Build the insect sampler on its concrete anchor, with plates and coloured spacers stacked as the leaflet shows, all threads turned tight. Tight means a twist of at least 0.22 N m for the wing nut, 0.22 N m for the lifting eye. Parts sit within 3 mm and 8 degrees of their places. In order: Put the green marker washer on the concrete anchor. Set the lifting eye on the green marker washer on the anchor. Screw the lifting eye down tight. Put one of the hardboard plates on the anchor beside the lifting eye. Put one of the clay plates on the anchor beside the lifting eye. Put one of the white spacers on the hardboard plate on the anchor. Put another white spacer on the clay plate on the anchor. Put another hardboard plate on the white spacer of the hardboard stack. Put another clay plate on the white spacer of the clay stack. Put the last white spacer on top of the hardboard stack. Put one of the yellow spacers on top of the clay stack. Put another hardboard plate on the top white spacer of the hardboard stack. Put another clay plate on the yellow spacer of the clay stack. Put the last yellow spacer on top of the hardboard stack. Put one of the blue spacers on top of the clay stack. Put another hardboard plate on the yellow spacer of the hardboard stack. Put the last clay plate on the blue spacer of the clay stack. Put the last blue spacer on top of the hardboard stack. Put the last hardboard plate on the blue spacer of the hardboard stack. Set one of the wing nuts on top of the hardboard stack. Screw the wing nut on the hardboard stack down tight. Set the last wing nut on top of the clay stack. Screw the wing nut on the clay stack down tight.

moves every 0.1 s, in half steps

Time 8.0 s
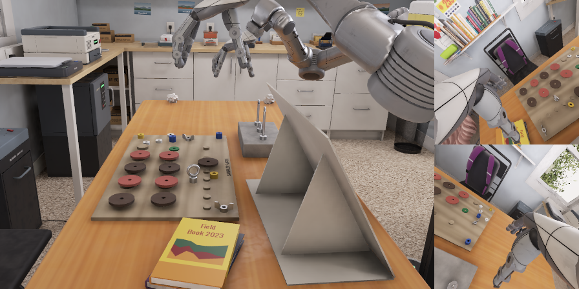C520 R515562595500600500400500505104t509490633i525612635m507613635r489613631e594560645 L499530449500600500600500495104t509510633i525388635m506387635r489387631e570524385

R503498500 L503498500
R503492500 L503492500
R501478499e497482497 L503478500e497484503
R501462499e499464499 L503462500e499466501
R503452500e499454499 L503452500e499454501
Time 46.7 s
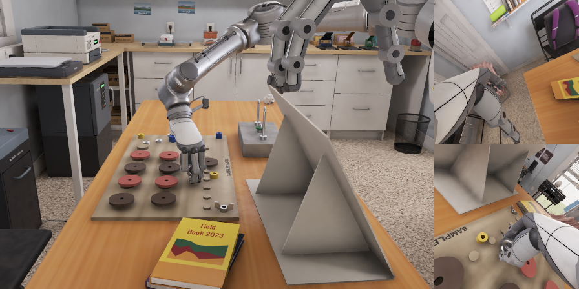C520 R487609485500600500537500407013t516534635i526562636m507564636r489544571e537517551 L531518348500600500596500529104t509510633i525388635m506387635r489387631e619512312

Rt501509498m500496499
Rt501509498i499497499m499495498r500500497
Rt501508498r500500497
Rt501508498r500500497
Rt501508498i499496499r500500497
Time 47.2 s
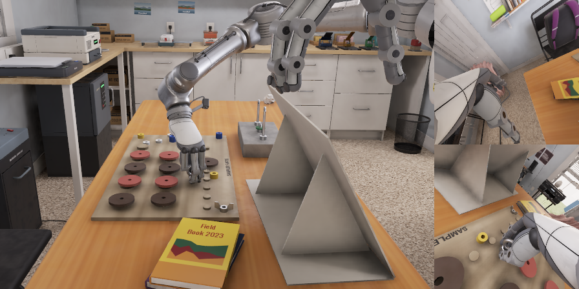C520 R487609485500600500537500407012t516535634i525562636m506564636r489544566e537517551 L531518348500600500596500529104t509510633i525388635m506387635r489387631e619512312

R501492499t501509497r500501497
R501480499t501509497r500501497
R503460503499498501500t501509497m500494497r500501497e499474501
R507440507t500509497r500501497
R517428525500490500500t500510497i499495498
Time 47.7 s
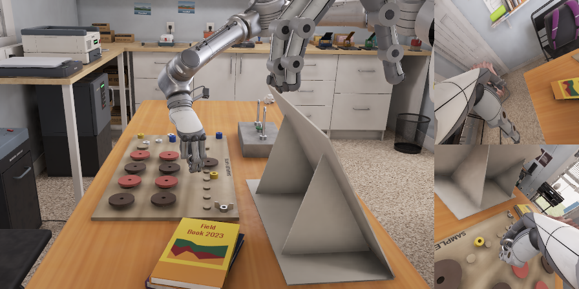C520 R488600486500600499538500408012t516535634i525562636m507564635r489545561e538511553 L531518348500600500596500529104t509510633i525388635m506387635r489387631e620512312

R536432551501476499500t500511497m500494497r500501499
R548436570500466500500t500511497r500501499
R555440580500464500500t500511497
R556442582500462497500t500511497e529466544
R556440582500462497500t500511497e531460539
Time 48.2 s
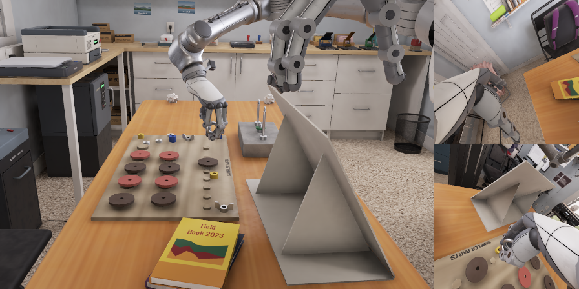C520 R500584505499600499564500423011t516535634i525562635m507564635r489546560e546501567 L531518348500600500596500529104t509510633i525388635m506387635r489387631e620512312

R555442580500462497500t500511497
R556442582501462499500t500511497
R556444582501462499500t500511497m500493497
R558448583503462497500t500511497
R558458583502460496500t500511497
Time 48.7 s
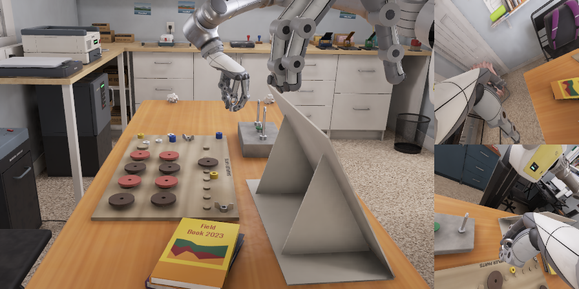C520 R514570526499600499586501449011t516535634i525561635m507564635r489546560e558492579 L531518348500600500596500529104t509510633i525388635m506387635r489387631e619512312

R558468583500460497500t500511497
R559476584501460499500t500511497
R559484584501460499500t500511497e543478529
R559492584503460497500t500511497
R559496584503460497500t500511497
